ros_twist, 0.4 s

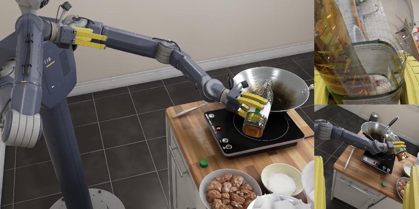R 380 -67 1442, 58 70 -42, 81 -55 21, 110. L 960 140 1109, 97 -23 -5, 0 -22 97, 72. Camera 1098 -1087 2097, -35 71 -62, 91 41 -5

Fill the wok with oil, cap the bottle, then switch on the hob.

right_twist: {linear: {x: 0.000, y: 0.000, z: 0.000}, angular: {x: 0.00, y: 0.00, z: 0.00}}
right_gripper: {position: 0.110}
left_twist: {linear: {x: -0.025, y: -0.030, z: -0.027}, angular: {x: 0.67, y: -0.02, z: -0.07}}
left_gripper: {position: 0.063}
